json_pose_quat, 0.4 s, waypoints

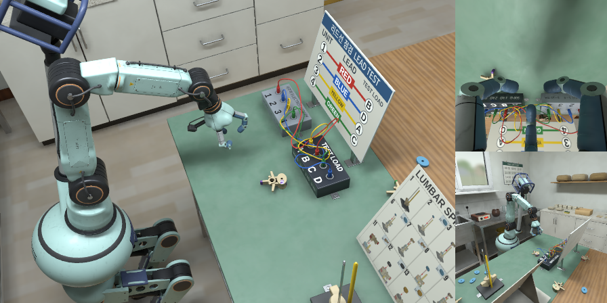R 446 -23 127, 30 -2 -95, 50 85 14, 45, tips 0 -30 133, 26 15 132, -26 15 133. Base. Camera 178 -1123 1322, 15 65 -74, 94 -32 -10
{"arm": {"position": [0.446, -0.023, 0.127], "rotation": [0.149, 0.271, 0.951, 0.031], "gripper": 0.045, "thumb": [0.000, -0.030, 0.133], "index": [0.026, 0.015, 0.132], "middle": [-0.026, 0.015, 0.133]}, "base": [0.000, 0.000, 0.000]}

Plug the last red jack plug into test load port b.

{"done": true}
